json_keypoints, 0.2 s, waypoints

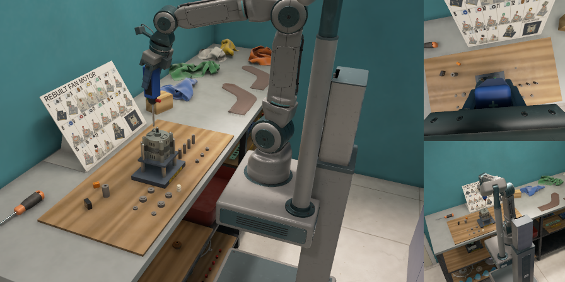R 465 62 329, 33 -3 -94, -10 -99 0, 42. Base. Camera -165 1176 827, 30 -82 -49, -93 -36 2
{"arm": {"points": [424.8, 65.3, 441.6, 467.9, 92.5, 328.6, 461.6, 30.9, 328.4]}, "base": [0.0, 0.0, 0.000]}

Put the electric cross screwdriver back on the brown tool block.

{"arm": {"points": [425.2, 65.1, 447.0, 467.7, 87.1, 333.9, 462.5, 35.9, 333.7]}}
